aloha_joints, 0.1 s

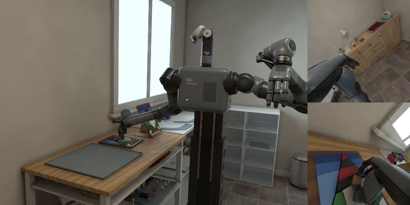R joints -48 8 42 102 2 -75 94, -78 -647 38, 1 1 -100, -76 -65 -1, 12, tips 17 26 108, 26 65 109, 6 45 65, -13 42 58. L joints 11 73 23 129 74 -97 34, 479 371 476, 0 0 -100, -100 0 0, 96, tips 17 13 122, 29 -106 123, 6 -107 125, -18 -107 121. Torso joints 784. Base. Camera 1516 394 603, -89 -44 -15, -44 90 3
[0.201, 1.272, 0.402, 2.250, 1.292, -1.702, 0.587, 1.00, 0.017, 0.013, 0.122, 0.029, -0.106, 0.123, 0.006, -0.107, 0.125, -0.018, -0.107, 0.121, -0.841, 0.132, 0.737, 1.777, 0.029, -1.303, 1.646, 0.13, 0.017, 0.026, 0.108, 0.026, 0.065, 0.109, 0.006, 0.045, 0.065, -0.013, 0.042, 0.058, 0.784, 0.000, 0.000, 0.000]

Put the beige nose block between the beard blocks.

[0.201, 1.272, 0.402, 2.249, 1.292, -1.702, 0.587, 1.00, 0.017, 0.013, 0.122, 0.029, -0.106, 0.123, 0.006, -0.107, 0.125, -0.018, -0.107, 0.121, -0.837, 0.131, 0.734, 1.768, 0.025, -1.296, 1.649, 0.00, 0.018, 0.029, 0.107, 0.026, 0.061, 0.108, 0.006, 0.045, 0.065, -0.013, 0.041, 0.059, 0.784, 0.000, 0.000, 0.000]
